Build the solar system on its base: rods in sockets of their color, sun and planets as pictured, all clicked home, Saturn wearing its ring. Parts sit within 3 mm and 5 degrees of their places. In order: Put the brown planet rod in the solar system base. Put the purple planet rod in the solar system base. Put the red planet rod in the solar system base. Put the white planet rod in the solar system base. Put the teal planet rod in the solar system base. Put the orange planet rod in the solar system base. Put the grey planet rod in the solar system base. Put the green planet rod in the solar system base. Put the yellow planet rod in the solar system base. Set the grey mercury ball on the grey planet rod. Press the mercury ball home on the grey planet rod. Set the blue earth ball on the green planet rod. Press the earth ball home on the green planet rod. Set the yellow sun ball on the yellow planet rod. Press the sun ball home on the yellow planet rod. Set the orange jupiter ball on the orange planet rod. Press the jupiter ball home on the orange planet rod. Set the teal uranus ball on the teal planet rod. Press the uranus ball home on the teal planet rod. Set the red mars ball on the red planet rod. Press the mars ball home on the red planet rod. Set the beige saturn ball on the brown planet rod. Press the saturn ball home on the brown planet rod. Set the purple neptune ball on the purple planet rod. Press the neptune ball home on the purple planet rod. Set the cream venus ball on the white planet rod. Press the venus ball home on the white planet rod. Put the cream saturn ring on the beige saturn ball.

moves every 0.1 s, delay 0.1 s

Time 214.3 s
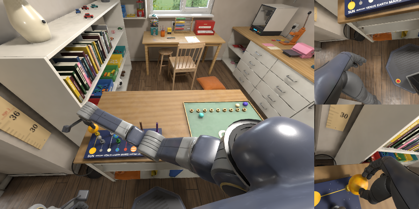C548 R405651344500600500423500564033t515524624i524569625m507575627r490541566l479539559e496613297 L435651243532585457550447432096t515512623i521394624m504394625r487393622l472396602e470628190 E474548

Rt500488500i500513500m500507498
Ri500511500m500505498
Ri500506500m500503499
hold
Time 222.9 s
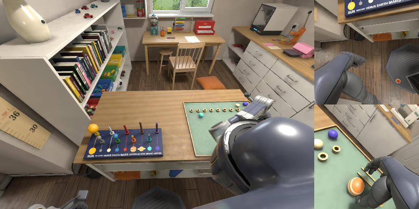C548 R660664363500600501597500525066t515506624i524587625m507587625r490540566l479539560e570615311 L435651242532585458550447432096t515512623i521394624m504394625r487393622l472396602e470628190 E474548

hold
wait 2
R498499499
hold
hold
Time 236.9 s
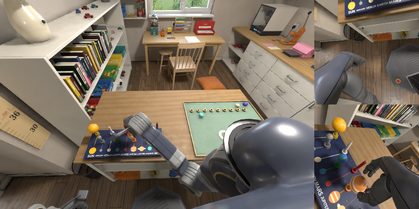C548 R466647332500600500443500582049t515515625i524579626m506579626r490540566l479539560e537637275 L436651243532585458550447432096t515512623i521394624m504394625r487393622l472396602e470628190 E474548

hold
R501499499
R501501499
R500509499
R500517499
R500518499
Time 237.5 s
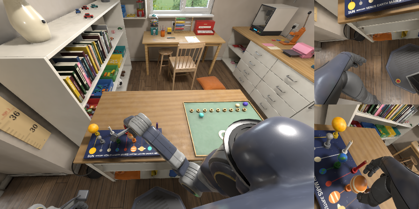C548 R466650332500600500443500582050t515515625i524579626m506579626r490540566l479539560e538637273 L436651243532585458550447432096t515512623i521394624m504394625r487393622l472396602e470628190 E474548

R500515499
R500508499
R501502499
hold
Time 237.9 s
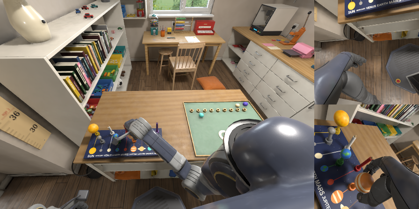C548 R465656332500600500443500582050t515515625i524579626m506579626r490540566l479539560e539637271 L436651243532585458550447432096t515512623i521394624m504394625r487393622l472396602e470628190 E474548

Rt500505500i500495500m500495500
Rt501508499i500497499m500497499l500500499
Rt502522496i499490499m500491498r500500498l500500498
Rt503537489i498483497m500484495r500500497l501500497
Rt504542485i498479495m500481493r500500497
R500497499t503538487m500482494r500500497l501501497
R500496499t503535489i498480496r500500497
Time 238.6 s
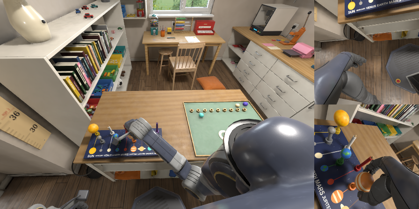C548 R466656332500600500443500583043t515519624i525577625m506576625r490540563l479540557e539637271 L436651243532585458550447432096t515512623i521394624m504394625r487393622l472396602e470628190 E474548

Rt502530491i498484497m500486496r500500497l500500498
Rt501523494i498488498m500489497r500500497l500500498
R500496499t501517497i498491499m500493499l500500498
Rt500513498i498493499m500495499r500501497l500501498
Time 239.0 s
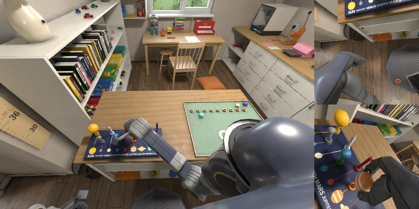C548 R466656331501600500444500583043t515519625i525577625m506576625r490540559l479540554e539637271 L436651242532585458550447432096t515512623i521394624m504394625r487393622l472396602e470628190 E474548

Rt500508498i499495499m500496499l500501498
R500495500t500507499i499496499m500497499
R500493500t500509499i499494499m500496499r499502500
R501492499t501516497i499492499m500493498
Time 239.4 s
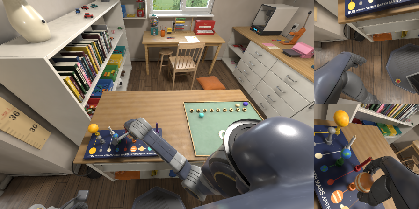C548 R465655332500600500443500582046t515517625i524578625m506577625r490541557l478541552e539637272 L436651242532585458550447432096t515512623i521394624m504394625r487393622l472396602e470628190 E474548

R502495499t502526494i499489498m500489497l500500501
R501498499t502528493i499487498m500487496l501500500
Rt501525494r500501499l500500499
Rt501522494i498489498m500489497
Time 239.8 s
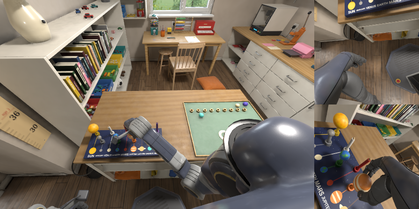C548 R465653332500600500444500583041t515519624i524575625m506576625r490543557l478541551e539637272 L436651243532585458550447432096t515512623i521394624m504394625r487393622l472396602e470628190 E474548

Rt501520496i498491499m500491498
Rt500514497i499494499m500494499
Rt500505500i500498500m500498500
Rt500499500i501500500m500501500
Rt500498500i500502500m500502500
Rt500497500i500503500m500503500
Rt500496500i500504500m500504500
Rt500490500i500509500m500509500r500499502l501498502
Ri500507500m500507500r500497504l501498505
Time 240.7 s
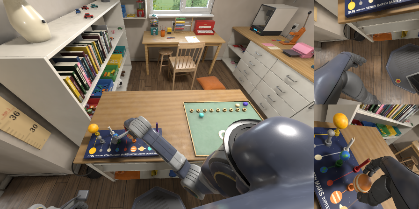C548 R465653332500600500443500582051t515514625i525580625m506580625r490543557l478541551e539637272 L436651243532585458550447432096t515512623i521394624m504394625r487393622l472396602e470628190 E474548

Rt500494500i499505500r500499503
Rr500499506
R501498499l500500502
R501491499r500499505
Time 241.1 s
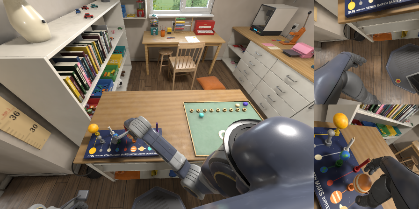C548 R465653332500600500443500582064t515507625i524586625m506586625r490541562l478539556e538637272 L436651243532585458550447432096t515512623i521394624m504394625r487393622l472396602e470628190 E474548

R502482500r500500502l500500502
R507470502500502500500r500500502
R514462505500505500500r500500501l501500502
R527467511500510500500
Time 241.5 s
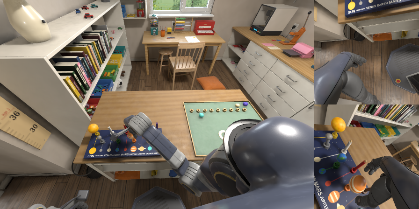C548 R468643333500600500445500584065t515507625i524586625m506586625r490541566l478539558e534636277 L436651243532585458550447432096t515512623i521394624m504394625r487393622l472396602e470628190 E474548

R539480516500515500500t500503500i500496500m500496500
R545496518500517500500i500495500m500495500l500500501
R546508519500517500500t500504500m500495500
R546513519500517500500t500503500i500496500m500496500
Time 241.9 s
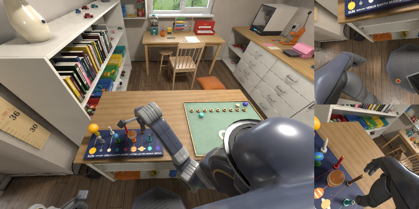C548 R485637340500600500466500594058t515509625i524583625m506582625r490540566l479539559e537637275 L436651242532585458550447432096t515512623i521394624m504394625r487393622l472396602e470628190 E474548

R546514519500517499500t500503500
R545514519500517499500t500503500
R545514519500517500500i500498500m500498500
R545514519501517500500t500512499i500494500m500494499r500500498l501500498
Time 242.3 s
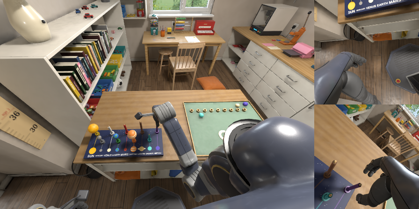C548 R505643349500600500491500600052t515512625i524580625m506579625r490540566l478539560e541638269 L436651243532585458550447432096t515512623i521394624m504394625r487393622l472396602e470628190 E474548

R545514518501517499500t500503500i500498500m500499500r500500499l501500500
R545514518500517499500t500499500i500502500m501502500r500499500
R546514519500517500500r500500501l500500501
R545514519501517500500i500502500
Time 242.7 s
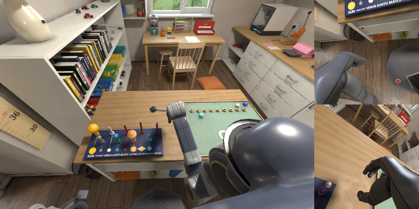C548 R525650358500600499518500598047t515516625i524578626m506578625r490540566l479539559e541638268 L436651243532585458550447432096t515512623i521394624m504394625r487393622l472396602e470628190 E474548

R545514518501517500500
R545513519500517500500
R545513519500517499500
R545514518501517499500
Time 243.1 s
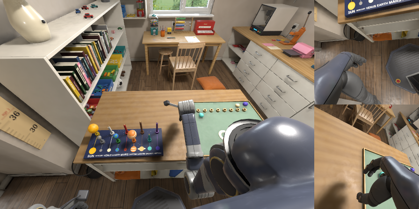C548 R545656367500600499543501590050t515514625i524579626m507579625r490540566l479539560e539637273 L436651242532585458550447432096t515512623i521394624m504394625r487393622l472396602e470628190 E474548

R545514518501517500500
R545513519501517500500
R544513519500517499500
R543513518500517499500
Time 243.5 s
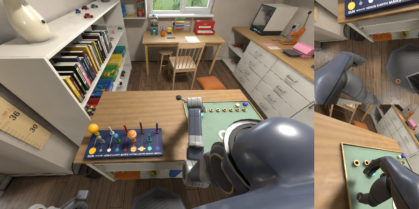C548 R566663376500600500565500576050t515514625i524579626m507579625r490540566l479539560e539636283 L436651242532585458550447432096t515512623i521394624m504394625r487393622l472396602e470628190 E474548

R541512517501516499500
R531509512501512499500
R520505507501507500500
R509501503501503500500
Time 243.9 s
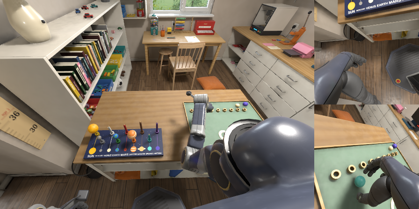C548 R581668382500600500580500560050t515514625i524579626m507579625r490540566l479539560e539633292 L436651242532585458550447432096t515512623i521394624m504394625r487393622l472396602e470628190 E474548

hold
hold
hold
hold
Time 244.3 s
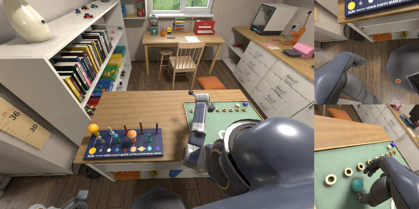C548 R583668383500600500581500559050t515514625i524579626m507579625r490540566l479539560e539633293 L436651242532585458550447432096t515512623i521394624m504394625r487393622l472396602e470628190 E474548

hold
hold
R499499499
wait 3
R500504499500501500500
R500510499
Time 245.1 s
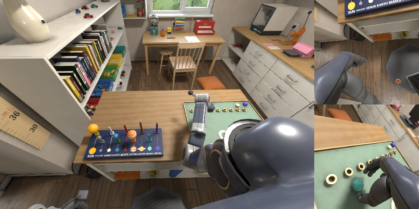C548 R582668383500600500581500559050t515514625i524579626m507579625r490540566l479539560e539633293 L436651242532585458550447432096t515512623i521394624m504394625r487393622l472396602e470628190 E474548

R500514499
R500515498
R500514498
R500511499
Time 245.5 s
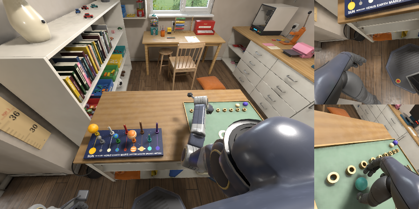C548 R582675383500600500581500558050t515514625i524579626m507579625r490540566l479539560e539633291 L436651242532585458550447432096t515512623i521394624m504394625r487393622l472396602e470628190 E474548

R500506499499500500500
hold
hold
Rt500505500i500496500m500496500
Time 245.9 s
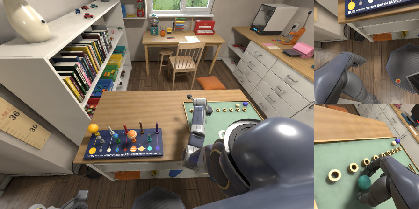C548 R582677383500600499581500558050t515514625i524579626m507579625r490540566l479539560e539633292 L436651242532585458550447432096t515512623i521394624m504394625r487393622l472396602e470628190 E474548

Rt500506500i500495500m500495500
Rt500506500i500495500m500495500
Rt500505500i500495500m500495500
Rt500504500i500494500m500495500
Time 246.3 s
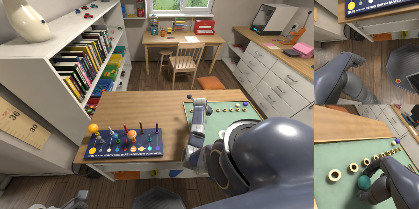C548 R582677383500600499581500558038t515521625i524573626m507573625r490540566l479539560e539633292 L436651242532585458550447432096t515512623i521394624m504394625r487393622l472396602e470628190 E474548

Rt500505500i500494500m500495500
Rt500505500i500494500m500495500
Rt500500499i500497500m500495500
Rt500504499m500499499
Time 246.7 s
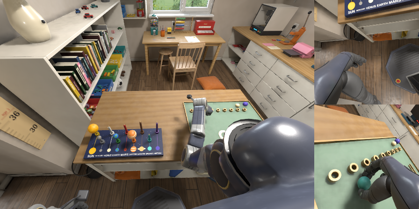C548 R582677383500600499581500558031t515523625i524568626m507568626r490540566l479539560e539633292 L436651242532585458550447432096t515512623i521394624m504394625r487393622l472396602e470628190 E474548

Rt500509498i500497499m499498499r500500498l500500498
R500498499t501511498r500500497l501500497
R500493499t501509498i499496499m500497499r500500497
R500487499t501508499r500500497l501501497
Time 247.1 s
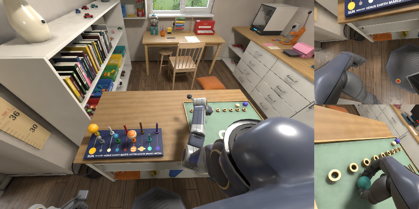C548 R582676383500600499581500558029t515525624i524568626m506569625r490540564l479539557e539633292 L436651242532585458550447432096t515512623i521394624m504394625r487393622l472396602e470628190 E474548

R500479499i499495499m500496499r500500497
R500475499t500507499r500500497l500500498
R500477499r500500497l500500498
R500483499
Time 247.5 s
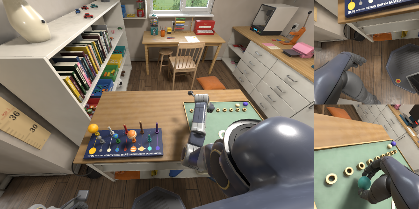C548 R582667383500600500581500558029t515524625i524568626m506569625r490540560l479540554e539632293 L436651242532585458550447432096t515512623i521394624m504394625r487393622l472396602e470628190 E474548

R499491499
Rr500501499l500501499
R500499499
hold
R500498499r500501499l500501499
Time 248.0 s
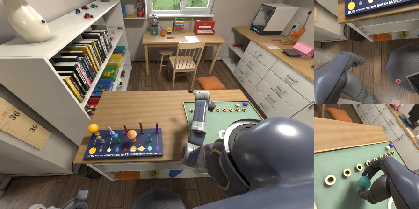C548 R582665383500600499581500559029t515524625i524568626m506569625r490541559l478541553e539632294 L436651242532585458550447432096t515512623i521394624m504394625r487393622l472396602e470628190 E474548

R498491498
R494483496501498500500
R481480490501492500500
R468482482500486500500
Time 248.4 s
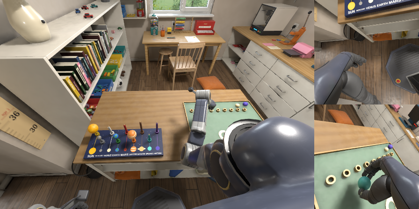C548 R578659381500600500578500563029t515524625i524568626m506569625r490542558l478542552e539633292 L436651242531585457550447432096t515512623i521394624m504394625r487393622l472396602e470628190 E474548

R461485478500483499500
R459488477500481500500
R458489477499481500500
R458490477499482500500
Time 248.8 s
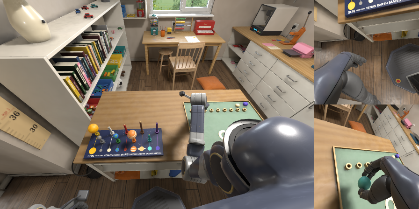C548 R561653371501600500557499582029t515524625i524568626m506569625r490542558l478542552e538636279 L436651242532585458550447432096t515512623i521394624m504394625r487393622l472396602e470628190 E474548

R459491477500482501500
R459490477500482501500
R458490477499481500500
R459490477499481500500
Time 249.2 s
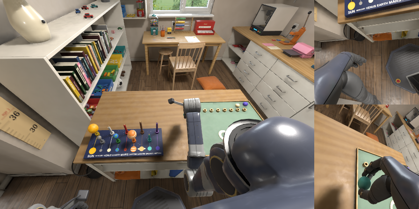C548 R542649361501600500532499595029t515524625i524568626m506569625r490542558l478542552e540638269 L436651242532585457550447432096t515512623i521394624m504394625r487393622l472396602e470628190 E474548

R459490477500482501500
R459490477500482501500
R459490477500482500500
R459490477499482500500
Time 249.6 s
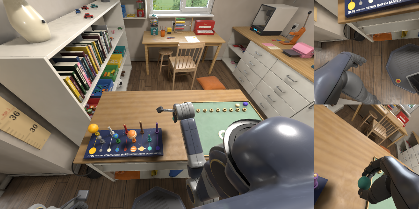C548 R523645351501600501504499600029t515524625i524568626m506569625r490542558l478542552e543638264 L436651243532585458550447432096t515512623i521394624m504394625r487393622l472396602e470628190 E474548

R459490478499482501500
R459490478500481501500
R459490477500481500500
R460491477500482500500
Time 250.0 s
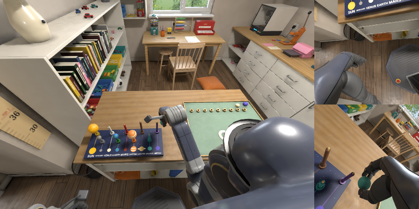C548 R505640341501600500475500597029t515524625i524568626m506569625r490542558l478542552e543638265 L436651243532585458550447432096t515512623i521394624m504394625r487393622l472396602e470628190 E474548

R460493478500482501500
R463498480500484501500
R476507486500489500500
R490513494499495500500
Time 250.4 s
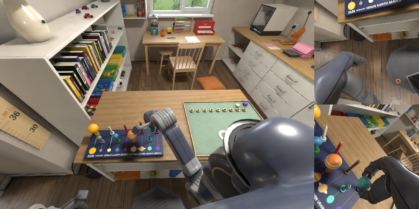C548 R489640333501600501454500589029t515524625i524568626m506569625r490542558l478542552e543638266 L436651243532585458550447432096t515512623i521394624m504394625r487393622l472396602e470628190 E474548

R498510498
R501503499
hold
hold
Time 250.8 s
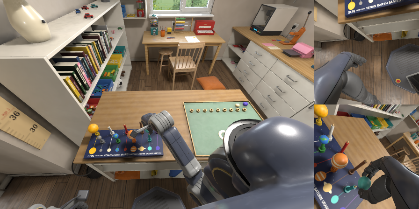C548 R489643333501600500453500588029t515524625i524568626m506569625r490542558l478542552e544638265 L436651243532585458550447432096t515512623i521394624m504394625r487393622l472396602e470628190 E474548

hold
hold
R501500500
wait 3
R501507499501500501500
R501514499
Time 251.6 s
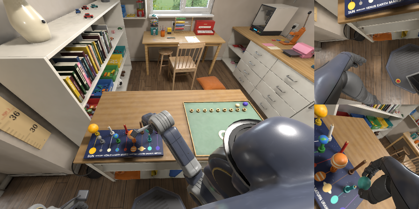C548 R489643333500600500453500588029t515524625i524568626m506569625r490542558l478542552e545638263 L436651243532585458550447432096t515512623i521394624m504394625r487393622l472396602e470628190 E474548

R501518498
R501518499
R501515499
R501511499
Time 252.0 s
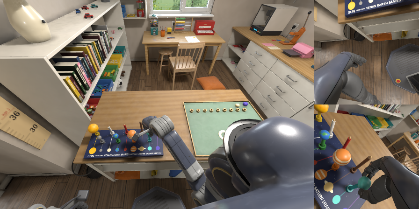C548 R489651333500600500453500588029t515524625i524568626m506569625r490542558l478542552e548637259 L436651243532585458550447432096t515512623i521394624m504394625r487393622l472396602e470628190 E474548

R500506499
hold
hold
hold
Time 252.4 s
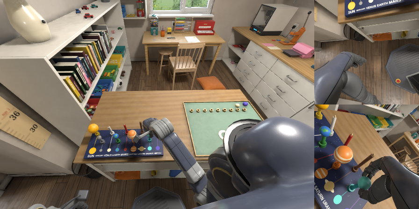C548 R489653333500600501453499588029t515524625i524568626m506569625r490542558l478542552e549637258 L436651243532585458550447432096t515512623i521394624m504394625r487393622l472396602e470628190 E474548

Rt500504499i499498499m500498499
Rt501500500i500499500m500499500
Rt500499500i500502500m500502500
Rt500498500i500503500m500503500
Rt500498500i500503500m500504500
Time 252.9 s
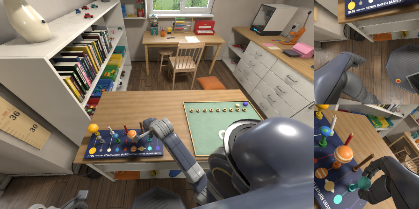C548 R489654333500600501453499588033t515522625i524570626m506570625r490542558l478542552e549637258 L436651243532585458550447432096t515512623i521394624m504394625r487393622l472396602e470628190 E474548

Rt500498500i500502500m500502500
Rt500499500i500502500r500500502l500499501
Ri500501500r500499504l501497503
R501495500l501498504
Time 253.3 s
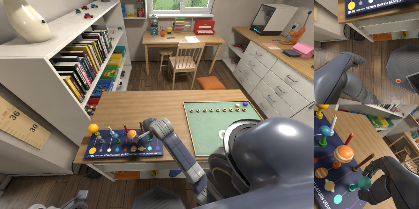C548 R489654333500600501453499588037t515521625i524572626m506573625r490541560l478540553e549637258 L436651243532585458550447432096t515512623i521394624m504394625r487393622l472396602e470628190 E474548

R501489500l500499502
R502486500t500501500r500500502l500500502
R503487499r500500502l500500502
R503490499
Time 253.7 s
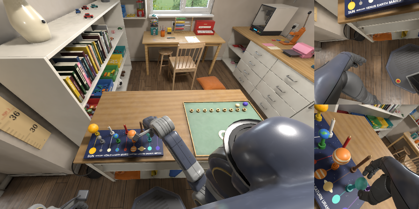C548 R490649333500600501453499588036t515521625i524572626m506573625r490540563l478539557e547637260 L436651243532585458550447432096t515512623i521394624m504394625r487393622l472396602e470628190 E474548

Rr500500502l500500502
Rr500500502
R500500499l500500502
Rt500509500i500491500m500492500r500500501
Rt500513500i500487500m500488500
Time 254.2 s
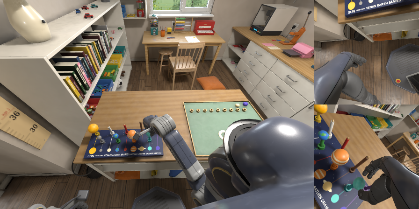C548 R490648333500600501453499588035t515522625i524572626m506572625r490540565l478539559e547637260 L436651243532585458550447432096t515512623i521394624m504394625r487393622l472396602e470628190 E474548

Rt500512500i500488500m500488500
Rt500506498i499496499m500497499l501500500
Rt502519493i498490496m500491496r500500498l501500498
Rt500504499i500496499m500497499r499500500l501500500
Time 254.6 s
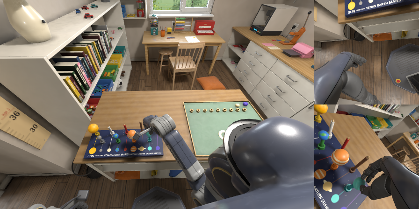C548 R490648333500600501453499588010t515535624i523560625m506561625r490540566l479539559e547637260 L436651243532585458550447432096t515512623i521394624m504394625r487393622l472396602e470628190 E474548

Rt501514495i499491497m500492497r500500499l500500499
Rt503521489i498488495m499489495r500500497l500500498
Rt499492503i501504502m500503502r500500501l500500501
Rt500492503i501503502m500505503r499500500l501500500
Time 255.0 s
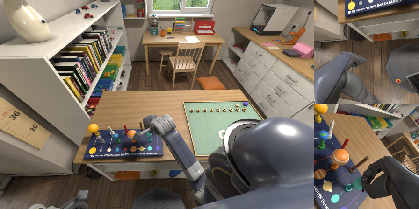C548 R490648333500600501453499588000t516547620i523554623m506552622r490540563l479539557e547637260 L436651243532585458550447432096t515512623i521394624m504394625r487393622l472396602e470628190 E474548

R500501499t499489504i501504502r500500502l500500502
R500504499r500500502
R501507499t500497501i500502500
R501511499r500500501
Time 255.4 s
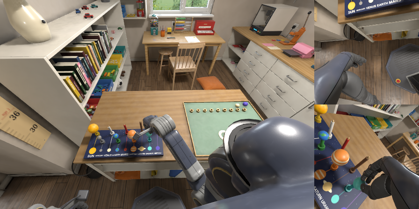C548 R490648333499600501453498588006t515536624i523556625m506558625r490540566l479539559e547637260 L436651243532585458550447432096t515512623i521394624m504394625r487393622l472396602e470628190 E474548

R502514499i501503501
R502516498i501505502
R503518497
R503519497i500503501
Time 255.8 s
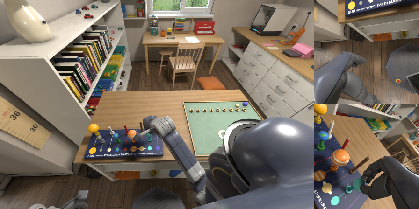C548 R490650334498600503453497588008t515535624i524559625m506558624r490540566l479539560e548637259 L436651243532585458550447432096t515512623i521394624m504394625r487393622l472396602e470628191 E474548

R502520498m501500502
R502520498t501504499i499497499m501501501r500500499
R502515498t500502500i500498500m500501501
R501506498t499500500i500499500m499500500r500500501
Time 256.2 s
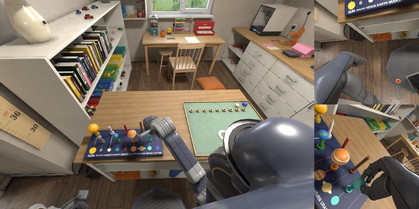C547 R488647334498600503453496588009t515535624i524561626m506559623r490540566l479539560e546634260 L434648243531585458550447431096t515512623i521394624m504394625r487393622l472396602e468625191 E474548

R501500498t500497500i500501500m499501500r500500501
R501497499t500495500i500503499m500503500
R501497499t500498500i500500499m500501500
R501497499t500498500i500501500m500502500
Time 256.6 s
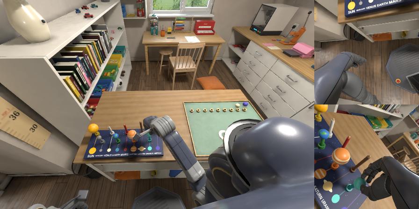C548 R490649333500600501453499588014t515532624i524563626m506561623r490540567l479539560e547637259 L436651243532585457550447432096t515512623i521394624m504394625r487393622l472396602e470628190 E474548

Rt500490500i500510500m500510501
hold
Rm501508501
Ri500502500m501503501
